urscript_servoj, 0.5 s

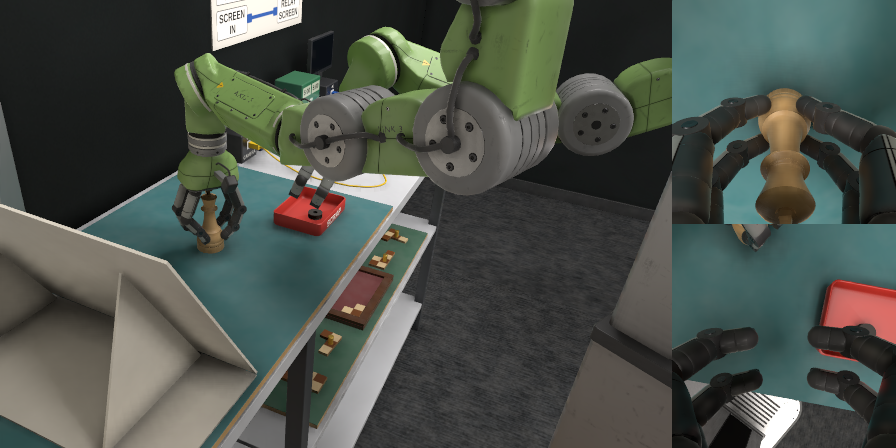R joints -40 -27 77 54 150 98 -119, 437 114 923, 29 24 -92, 64 -77 0, 34, tips 18 -25 131, 18 25 131, -18 25 131, -18 -25 130. L joints 5 -4 63 33 36 -112 -64, 532 248 846, 0 1 -100, 10 100 1, 18, tips 19 16 145, 18 -18 145, -18 -19 145, -18 19 146. Torso joints 757. Base. Camera -225 635 1352, 65 -58 -50, -63 -77 7
servoj([-0.7027, -0.4793, 1.3480, 0.9465, 2.6224, 1.7110, -2.0813]) # right
rq_move(187) # right
set_thumb([0.018, -0.025, 0.131]) # right
set_index([0.018, 0.025, 0.131]) # right
set_middle([-0.018, 0.025, 0.131]) # right
set_ring([-0.018, -0.025, 0.130]) # right
servoj([0.0938, -0.0656, 1.0993, 0.5686, 0.6267, -1.9556, -1.1238]) # left
rq_move(218) # left
set_thumb([0.019, 0.016, 0.145]) # left
set_index([0.018, -0.018, 0.145]) # left
set_middle([-0.018, -0.019, 0.145]) # left
set_ring([-0.018, 0.019, 0.146]) # left
set_torso([0.757])
set_base([0.000, 0.000, 0.0000])

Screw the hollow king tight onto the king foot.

servoj([-0.6991, -0.4646, 1.3424, 0.9345, 2.6249, 1.7110, -2.0845]) # right
set_index([0.018, 0.025, 0.130]) # right
set_middle([-0.018, 0.026, 0.130]) # right
servoj([0.0965, -0.0332, 1.0377, 0.5568, 0.6026, -1.9060, -1.1725]) # left
rq_move(251) # left
set_thumb([0.018, -0.012, 0.128]) # left
set_index([0.018, 0.025, 0.117]) # left
set_middle([-0.018, 0.025, 0.117]) # left
set_ring([-0.018, -0.025, 0.116]) # left
set_base([0.000, 0.000, -0.0004])
